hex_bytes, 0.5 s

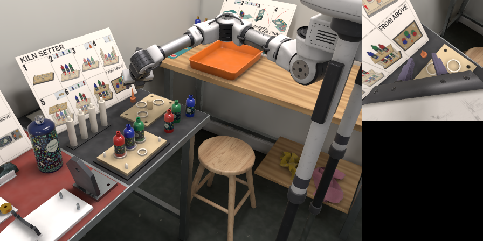R -171 662 1210, -22 75 63, 94 0 34, 46. Camera 1564, 1 57 82, 100 -3 0

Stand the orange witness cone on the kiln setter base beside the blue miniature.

7E28108E37A37FF868944
